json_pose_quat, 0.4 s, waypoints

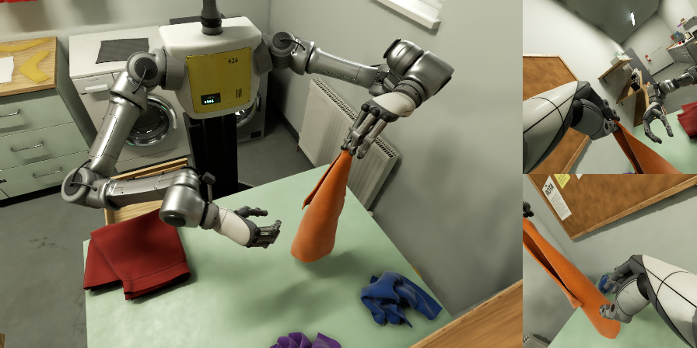R 630 -41 1112, -22 84 -50, 97 25 0, 31, tips 15 27 135, 25 74 135, 7 74 135, -11 74 131. L 650 130 1332, 18 -55 -82, -25 78 -58, 0, tips 17 -42 135, 27 -55 136, 7 -53 136, -11 -51 132. Base. Camera 978 -244 1748, -59 29 -75, 39 92 5
{"right": {"position": [0.630, -0.041, 1.112], "rotation": [0.397, -0.528, -0.685, -0.306], "gripper": 0.031, "thumb": [0.015, 0.027, 0.135], "index": [0.025, 0.074, 0.135], "middle": [0.007, 0.074, 0.135], "ring": [-0.011, 0.074, 0.131]}, "left": {"position": [0.650, 0.130, 1.332], "rotation": [0.046, -0.149, 0.941, -0.300], "gripper": 0.000, "thumb": [0.017, -0.042, 0.135], "index": [0.027, -0.055, 0.136], "middle": [0.007, -0.053, 0.136], "ring": [-0.011, -0.051, 0.132]}, "base": [0.000, 0.000, 0.000]}

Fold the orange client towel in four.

{"right": {"position": [0.629, -0.042, 1.113], "rotation": [0.394, -0.533, -0.682, -0.309], "gripper": 0.030}, "left": {"position": [0.650, 0.130, 1.330], "thumb": [0.023, -0.086, 0.110], "index": [0.018, -0.029, 0.122], "middle": [0.005, -0.040, 0.128]}, "base": [0.001, 0.000, 0.000]}
